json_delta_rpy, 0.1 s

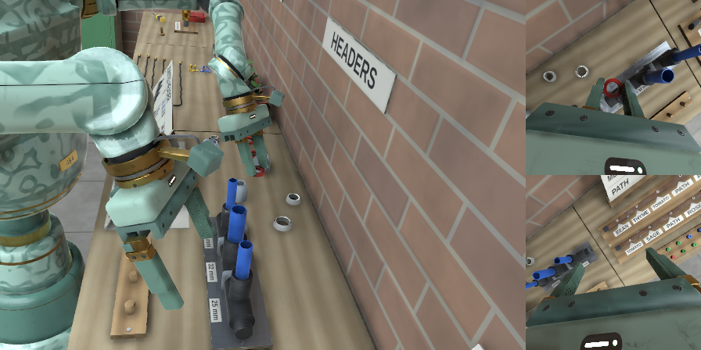R 518 -327 305, 43 -1 -90, 0 -100 1, 110. L 526 91 193, 41 -21 -89, -45 -89 0, 32. Base. Camera 630 -683 672, -10 84 -54, 97 19 12

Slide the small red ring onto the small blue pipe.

{"left": {"position": {"x": -19.6, "y": -1.4, "z": 1.1}, "rotation": {"roll": -0.1, "pitch": 0.0, "yaw": -0.8}, "grip": 0.00}}
